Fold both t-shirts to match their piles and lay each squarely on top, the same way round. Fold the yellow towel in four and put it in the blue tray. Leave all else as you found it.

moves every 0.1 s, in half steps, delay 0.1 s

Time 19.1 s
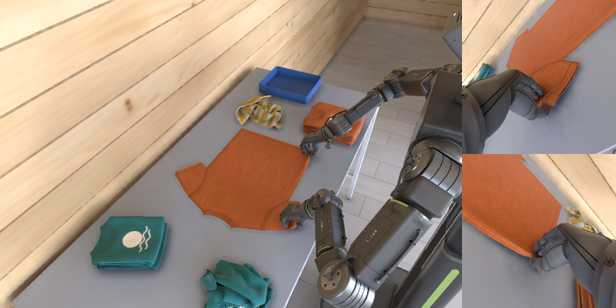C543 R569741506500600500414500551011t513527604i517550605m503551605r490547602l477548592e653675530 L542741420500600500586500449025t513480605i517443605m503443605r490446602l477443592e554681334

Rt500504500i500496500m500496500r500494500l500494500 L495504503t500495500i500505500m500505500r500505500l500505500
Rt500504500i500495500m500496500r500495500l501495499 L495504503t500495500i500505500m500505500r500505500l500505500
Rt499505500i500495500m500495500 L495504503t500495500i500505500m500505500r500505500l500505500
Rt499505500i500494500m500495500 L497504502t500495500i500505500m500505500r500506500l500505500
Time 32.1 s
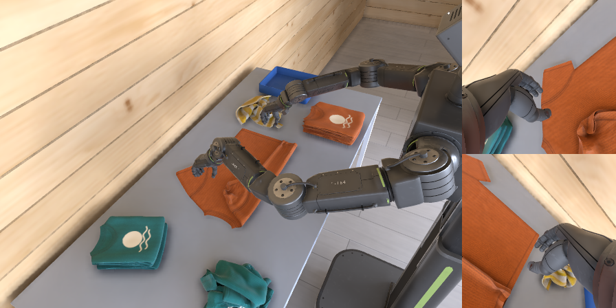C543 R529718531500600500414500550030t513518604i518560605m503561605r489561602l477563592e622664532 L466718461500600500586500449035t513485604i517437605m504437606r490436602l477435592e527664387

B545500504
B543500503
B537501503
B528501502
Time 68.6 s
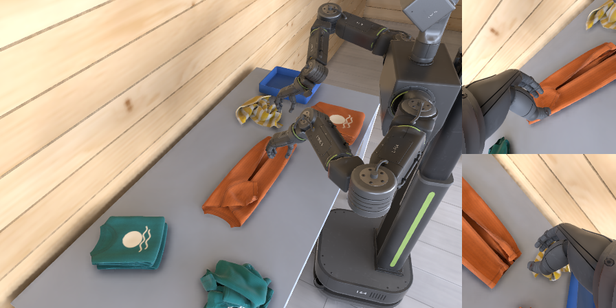C543 R545698526500600500406500535030t513518605i518561605m504561605r490561602l476563591e592633587 L532694457500600500590500456030t513482605i518440605m503440605r490439602l477437591e572645373

hold
hold
R499502502500492500500t500496500i500504500m500504500r500504500l500504500e502492499 L510502514500496500500t500503500i500496500m500496500r500496500l500497500
R495504504500484500500e508490506 L518506528500492500500
R491506505500476500500t500497500m500503500 L526508541500488500500
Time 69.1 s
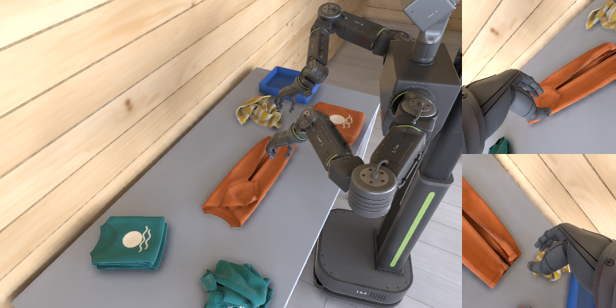C543 R545698526500600500406500534031t513518605i518561605m504561605r490562602l476563592e592632586 L533694457500600500590500457031t513482605i518439605m503439605r490438602l477437591e572645373

R490508507500474500500 L530510548500486500500
R488510508500470500500 L531512552500484500500e445502555
R488512508498470501500 L531516554500482500500e441494562
R487514506498468501500 L532518555500482500500e437486572
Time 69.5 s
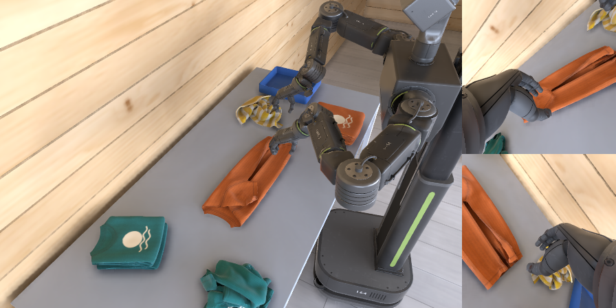C543 R543699526500600501402500521037t512515605i518564605m504564605r490565602l476566592e594632588 L537696464500600500593500464037t513485605i518436605m503436605r490435602l477434591e565646379

R487516506498466501500 L533518557500482500500e437462586
R487518506500464500500 L533520559500482500500e437436601
R488520508501462502500 L531522560498480501500e438418615
R486520508501462502500 L529524558498478501500e447416629
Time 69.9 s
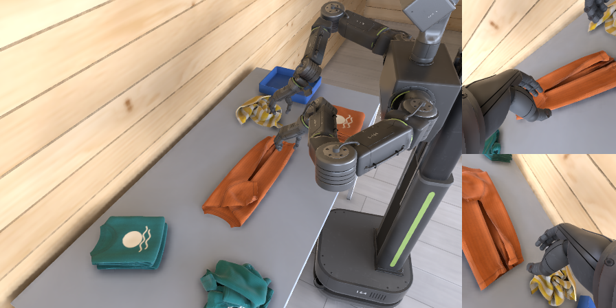C543 R540702527501600500400501502037t512515605i518564605m504564605r490565602l476566592e596633591 L542699473501600501596500473037t513485605i518436605m503436605r490435602l477434591e554641392

R488522508498462501500 L527526559498478501500e457424637
R487522506498462501500 L527528559499478502500e467438642
R487524506498460501500 L525530560501478502500e477452641
R487524506501460502500 L525532561501478502500e487464639
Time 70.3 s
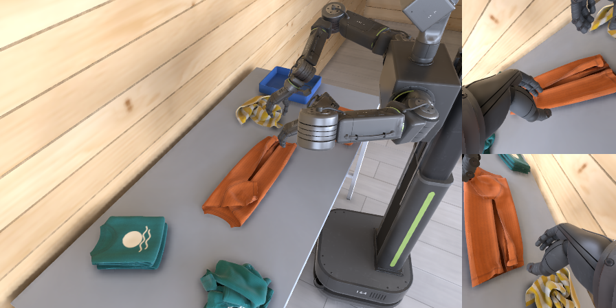C543 R538705528500600500402500481037t512515605i518564605m504564605r490565602l476566592e598635593 L546703483500600500599500485037t513485605i518436605m503436605r490435602l477434591e547629413

R489528505500458500500 L523532562500478500500e495476632
R489528505500460500500 L523534562500478500500e502488626
R489528505498460501500 L521534561500478500500e508498618
R489528505498460501500e492502492 L520534559500478500500e509508606
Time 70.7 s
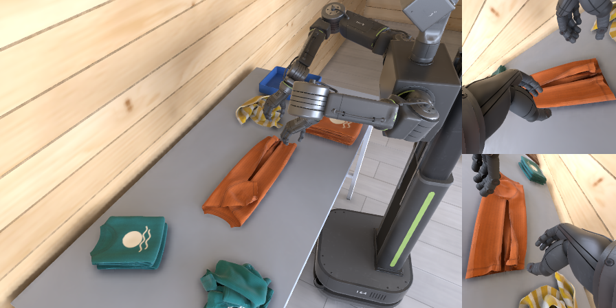C543 R536710529501600500409501459037t512515605i518564605m504564605r490565602l476566592e599635593 L549709493500600500600500498037t513485605i518436605m503436605r490435602l477434591e545624435

R491528505500460500500e492510494 L519534559500480500500e513514598
R491528505501460502500e491520496 L517536562500482500500e522508600
R491528505501460502500e490524494 L514538565500484500500e524516595
R491530505501460502500 L511540568500486500500e518536578
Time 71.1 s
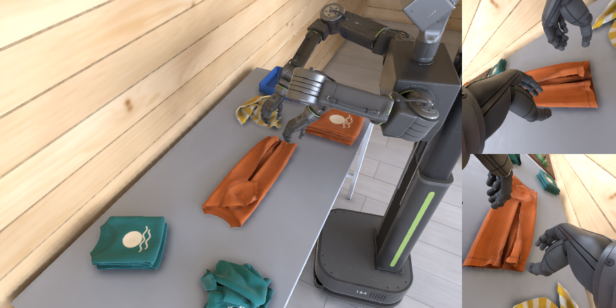C543 R534715530501600500420501440037t512515605i518564605m504564605r490565602l476566592e597636592 L552715503500600499600500509037t513485605i518436605m503436605r490435602l477434591e547625453

R491530505501462502500 L510540566502486499500e517548568
R492532502498462501500 L508542560502488499500
R494534502498464501500 L506544550502488501500
R496536501498464501500 L503544541502488501500
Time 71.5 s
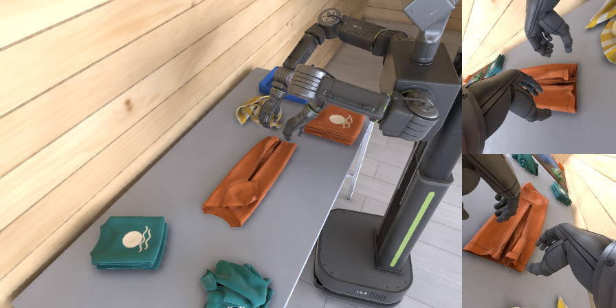C543 R532720531500600500435501424037t512515605i518564605m504564605r490565602l476566592e596641592 L553722514501600499598500517037t513485605i518436605m503436605r490435602l477434591e550631465

R498538501501466502500 L500544531501488502500
R499542498501468502500 L499544519
R499544498501472502500 L499546511500494500500
R501552498 L499546504
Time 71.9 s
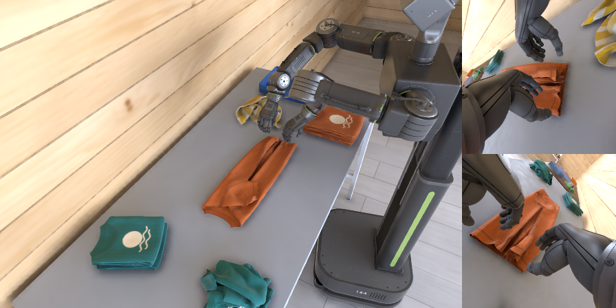C543 R531726532500600500451500413037t512515605i518564605m504564605r490565602l476566592e596651591 L553729520500600499597500524037t513485605i518436605m503436605r490435602l477434591e553639471

R501558498500490500500 L501544502
R501546498 L502532499
Re493514490
R502508499
